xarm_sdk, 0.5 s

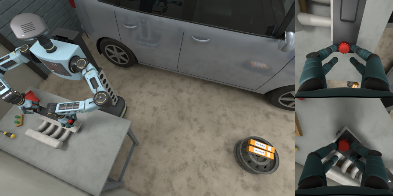R 406 -153 974, 0 0 -100, -67 74 0, 30, tips 19 -23 131, 19 23 131, -19 23 131, -19 -23 131. L 396 183 973, 0 0 -100, -100 -9 0, 30, tips 18 23 131, 19 -23 131, -19 -23 131, -19 23 131. Base. Camera 511 877 1950, -42 -21 -88, -34 94 -6
right.set_servo_cartesian([406.3, -152.5, 974.0, -179.7, 0.1, -138.0])
right.set_gripper_position(228)
right.move_thumb(18.6, -23.3, 131.3)
right.move_index(18.6, 22.9, 130.9)
right.move_middle(-18.6, 23.0, 131.2)
right.move_ring(-18.6, -22.7, 130.7)
left.set_servo_cartesian([395.7, 183.1, 973.4, -179.8, -0.3, -84.9])
left.set_gripper_position(225)
left.move_thumb(18.4, 22.9, 131.4)
left.move_index(18.6, -22.9, 130.9)
left.move_middle(-18.6, -23.1, 130.9)
left.move_ring(-18.6, 23.4, 130.9)
base.move(0.0, 0.0, 0.0)

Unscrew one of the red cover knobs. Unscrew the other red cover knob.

right.set_servo_cartesian([411.6, -167.9, 974.0, -180.1, 0.4, -188.5])
right.set_gripper_position(67)
right.move_thumb(18.6, -15.0, 130.7)
right.move_index(18.6, 16.0, 130.2)
right.move_middle(-18.6, 14.7, 130.2)
right.move_ring(-18.6, -16.3, 130.7)
left.set_servo_cartesian([411.1, 177.9, 973.4, -179.8, 0.0, -135.4])
left.set_gripper_position(172)
left.move_thumb(18.6, 17.9, 130.8)
left.move_index(18.6, -19.2, 131.2)
left.move_middle(-18.6, -18.0, 130.9)
left.move_ring(-18.6, 19.0, 130.8)
